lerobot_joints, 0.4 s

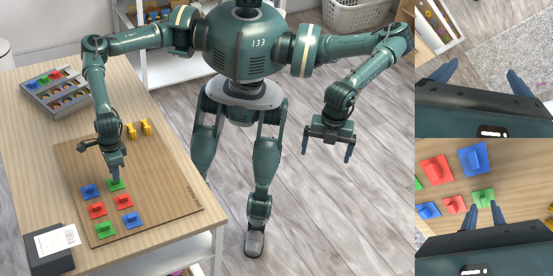R joints 97 47 -110 82 -83 76 83, 528 -300 910, 0 0 -100, -76 -65 0, 30. L joints -33 129 36 100 121 -81 30, 441 327 1086, 0 0 -100, 0 100 0, 110. Torso joints 392. Base. Camera 1539 248 2092, -72 -18 -67, -26 97 2
{"right_j1.pos": 96.7, "right_j2.pos": 47.0, "right_j3.pos": -109.6, "right_j4.pos": 81.8, "right_j5.pos": -83.0, "right_j6.pos": 76.4, "right_j7.pos": 82.8, "right_grip.pos": 27, "left_j1.pos": -33.3, "left_j2.pos": 128.9, "left_j3.pos": 36.2, "left_j4.pos": 100.0, "left_j5.pos": 120.8, "left_j6.pos": -81.4, "left_j7.pos": 30.4, "left_grip.pos": 100, "t1.pos": 392.4, "forward.pos": 0.0, "left.pos": 0.0, "turn_left.pos": 0.0}

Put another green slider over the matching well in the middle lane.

{"right_j1.pos": 93.9, "right_j2.pos": 46.6, "right_j3.pos": -110.3, "right_j4.pos": 81.5, "right_j5.pos": -84.9, "right_j6.pos": 73.2, "right_j7.pos": 83.4, "right_grip.pos": 11, "left_j1.pos": -33.3, "left_j2.pos": 128.9, "left_j3.pos": 36.2, "left_j4.pos": 100.0, "left_j5.pos": 120.8, "left_j6.pos": -81.4, "left_j7.pos": 30.4, "left_grip.pos": 100, "t1.pos": 392.4, "forward.pos": 0.0, "left.pos": 0.0, "turn_left.pos": 0.0}
